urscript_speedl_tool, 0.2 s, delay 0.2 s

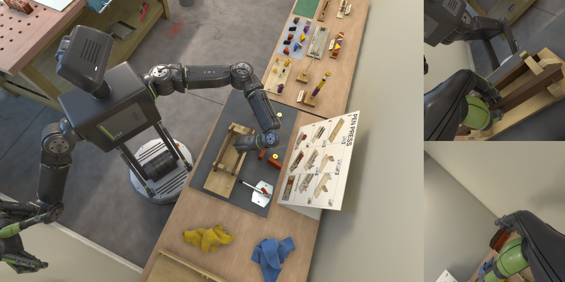R -449 607 -9, 99 9 13, 14 -5 -99, 96, tips 15 -12 123, 21 106 124, 4 106 125, -13 107 122, -28 104 102. L 121 911 358, -4 100 -9, 92 0 -39, 7, tips 15 -34 124, 24 -56 126, 6 -57 125, -10 -42 56, -22 -41 51. Base. Camera 1030, -2 92 40, 100 2 0

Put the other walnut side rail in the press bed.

speedl(in_tool([-0.001, 0.001, 0.001, 0.00, 0.00, 0.00]), a=5) # right
rq_move(0) # right
set_thumb([0.000, 0.000, 0.000]) # right
set_index([0.000, 0.000, 0.000]) # right
set_middle([0.000, 0.000, 0.000]) # right
set_ring([0.000, 0.000, 0.000]) # right
set_little([0.000, 0.000, 0.000]) # right
speedl(in_tool([-0.003, -0.001, 0.005, 0.03, 0.00, -0.03]), a=5) # left
rq_move(255) # left
set_thumb([0.000, 0.000, 0.000]) # left
set_index([0.000, 0.000, 0.000]) # left
set_middle([0.000, 0.000, 0.000]) # left
set_ring([0.000, 0.000, 0.000]) # left
set_little([0.000, 0.000, 0.000]) # left
set_base([0.000, 0.000, 0.00])
